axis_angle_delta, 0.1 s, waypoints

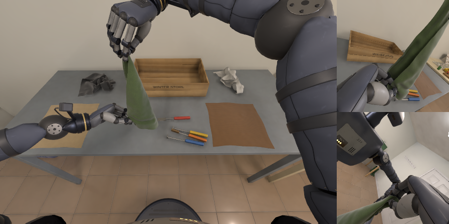R 462 110 448, -28 45 -85, -82 34 45, 0, tips 14 47 121, 21 56 125, 4 54 125, -12 51 122, -27 53 109. L 424 143 213, -10 -88 -47, -99 11 0, 0, tips 14 -47 122, 21 -56 126, 4 -54 124, -12 -49 122, -27 -51 110. Base. Head 0 50. Camera 127 0 616, 64 0 -77, 0 -100 0

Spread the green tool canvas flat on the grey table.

right position: 0.1 0.0 0.0; rotation: -0.51 0.35 -0.79 0.2; thumb: 0.4 1.7 -0.9; index: -0.1 -1.4 -0.6; middle: 0.1 -0.6 -0.3; ring: 0.0 0.1 0.0; little: 0.0 0.1 0.0
left position: 0.0 0.0 0.0; rotation: -0.33 0.43 -0.84 0.2; thumb: 0.4 -1.6 -0.8; index: -0.1 1.5 -0.6; middle: 0.0 0.3 -0.2; ring: 0.0 0.0 0.0; little: 0.0 -0.1 0.0
base: 0.0 0.0 0.0
head: 0.0 0.2
